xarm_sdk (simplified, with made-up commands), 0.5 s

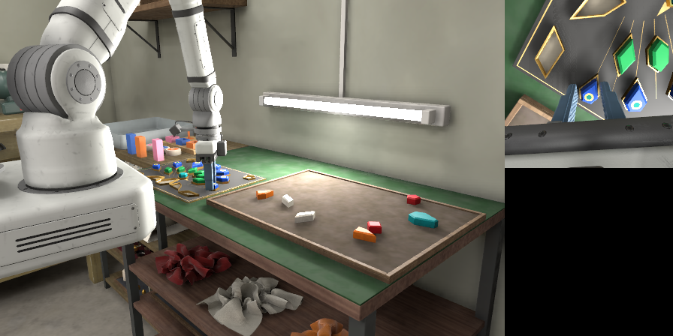R 427 209 23, 0 0 -100, 62 79 0, 31. Base. Camera -53 -733 355, 53 81 -27, 83 -55 -3
arm.set_servo_cartesian([426.8, 208.5, 22.7, -179.9, 0.0, 142.0])
arm.set_gripper_position(241)
base.move(0.0, 0.0, 0.0)

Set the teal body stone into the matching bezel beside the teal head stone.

arm.set_servo_cartesian([433.4, 194.0, 51.9, -180.0, 0.0, 141.0])
base.move(0.1, 0.0, 0.0)
